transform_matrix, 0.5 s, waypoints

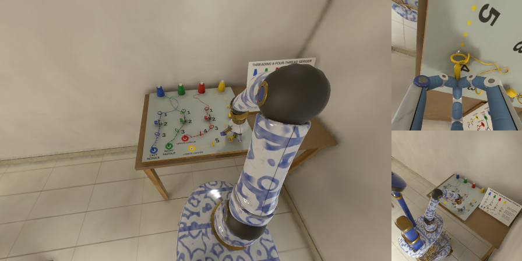R 444 -136 814, 11 -23 -97, 99 -9 14, 2, tips 0 -7 133, 6 6 133, -9 6 134. Base. Head -6 51. Camera 16 141 1426, 62 -7 -78, -11 -99 0
matrix: 0.119 0.986 0.114 0.444 0.968 -0.089 -0.234 -0.136 -0.220 0.138 -0.966 0.814; gripper: 0.002; thumb: 0.000 -0.007 0.133; index: 0.006 0.006 0.133; middle: -0.009 0.006 0.134
base: 0.000 0.000 0.000
head: -0.113 0.897

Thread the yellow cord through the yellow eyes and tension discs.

matrix: 0.118 0.987 0.114 0.444 0.969 -0.089 -0.230 -0.132 -0.217 0.137 -0.966 0.814; gripper: 0.000; thumb: 0.000 -0.005 0.131; index: 0.004 0.003 0.131; middle: -0.004 0.002 0.130
base: 0.000 0.000 0.001
head: -0.111 0.897
